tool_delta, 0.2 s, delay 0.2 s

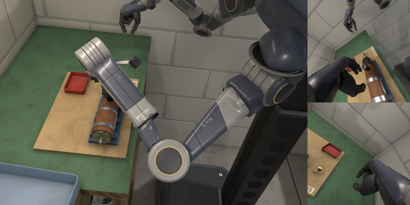R -55 629 1058, -6 100 1, -99 -6 14, 6, tips 14 31 125, 16 62 125, 6 44 75, -10 40 66, -21 39 59. L -105 625 691, 0 100 0, 8 0 -100, 35, tips 15 -21 124, 24 -72 125, 6 -72 125, -10 -40 66, -22 -39 60. Base. Camera 1685, 5 70 71, 100 -8 0

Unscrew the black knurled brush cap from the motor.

R500500501500500500500t501500500i500500500m500500500r500500500l500500500 L504471506500500535499t500500500i500500500m500500500r500500499l501500500 B500500500
